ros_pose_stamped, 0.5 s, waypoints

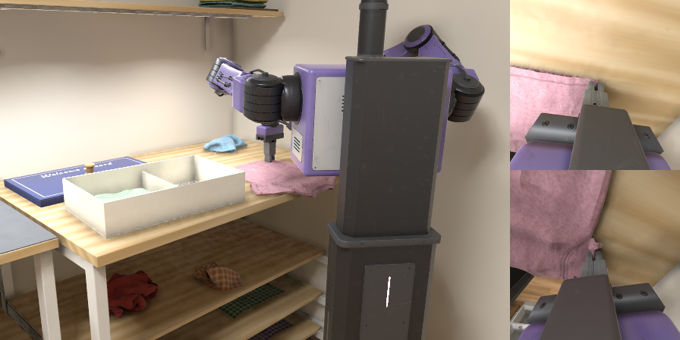R 471 -38 15, 1 0 -100, 93 -37 1, 4. L 616 138 14, 1 0 -100, 60 -80 1, 4. Base. Camera -1089 424 455, 95 -13 -27, -13 -99 1
right_pose: {position: {x: 0.4709, y: -0.0383, z: 0.0146}, orientation: {x: 0.826, y: 0.563, z: 0.003, w: 0.001}}
right_gripper: {position: 0.0038}
left_pose: {position: {x: 0.6155, y: 0.1380, z: 0.0144}, orientation: {x: 0.948, y: 0.319, z: 0.002, w: 0.003}}
left_gripper: {position: 0.0040}
base: {forward: 0.0000, left: 0.0000, turn_left: 0.000}

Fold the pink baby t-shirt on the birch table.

right_pose: {position: {x: 0.4723, y: -0.0376, z: 0.0155}, orientation: {x: 0.826, y: 0.563, z: 0.002, w: 0.003}}
right_gripper: {position: 0.0000}
left_pose: {position: {x: 0.6162, y: 0.1373, z: 0.0132}, orientation: {x: 0.948, y: 0.319, z: 0.001, w: 0.002}}
left_gripper: {position: 0.0036}
base: {forward: -0.0002, left: 0.0000, turn_left: 0.001}
